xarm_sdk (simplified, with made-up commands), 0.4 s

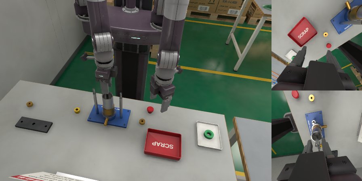R 397 -5 1034, -1 -1 -100, 100 1 -1, 34. L 418 224 1018, 0 0 -100, -77 -64 0, 70. Base. Camera 935 196 1596, -69 -10 -71, -18 98 5
right.set_servo_cartesian([396.8, -4.9, 1033.7, -179.4, 0.3, 90.3])
right.set_gripper_position(305)
left.set_servo_cartesian([417.7, 224.5, 1018.0, 179.9, 0.0, -50.5])
left.set_gripper_position(630)
base.move(0.0, 0.0, 0.0)

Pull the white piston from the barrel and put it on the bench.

right.set_servo_cartesian([396.1, -5.0, 1026.9, -179.6, 0.2, 90.3])
left.set_servo_cartesian([417.1, 224.6, 1018.2, 180.0, 0.0, -50.5])
